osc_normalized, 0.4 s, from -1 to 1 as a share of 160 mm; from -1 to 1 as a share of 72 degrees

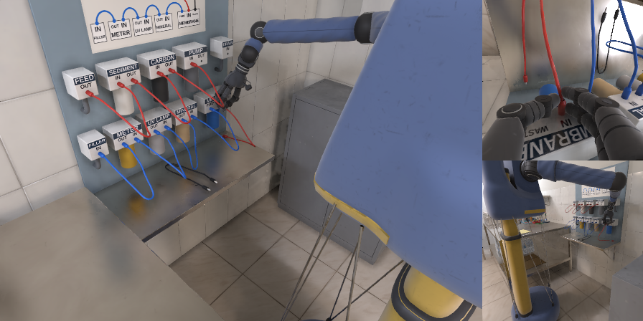R 911 -227 988, 23 35 -91, -6 94 35, 4, tips 0 -16 176, 15 6 178, -15 15 177. Base. Camera -124 678 1644, 58 -58 -57, -69 -73 4

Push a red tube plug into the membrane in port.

[-0.005, 0.001, 0.004, 0.000, 0.000, 0.000, 0.61, 0.000, -0.132, 0.029, 0.000, 0.153, 0.020, 0.000, 0.102, 0.019, 0.000, 0.000, 0.000]
